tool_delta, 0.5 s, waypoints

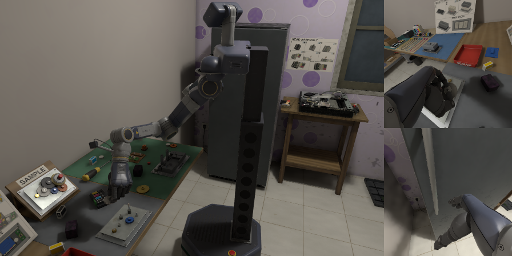R 179 597 2130, -32 84 43, 80 0 60, 96, tips 15 -12 123, 21 106 124, 4 106 125, -13 107 122, -28 104 102. L -292 634 795, -31 94 -15, -44 0 90, 5, tips 18 -32 106, 18 -60 108, 7 -43 68, -10 -41 60, -22 -40 55. Base. Camera 733, 0 40 92, 100 -1 0

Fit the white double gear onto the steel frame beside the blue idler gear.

R500500500500500500500t500500500 L473446539506500484497t499499500i500503499m500500500r500500500l500500500 B500500500
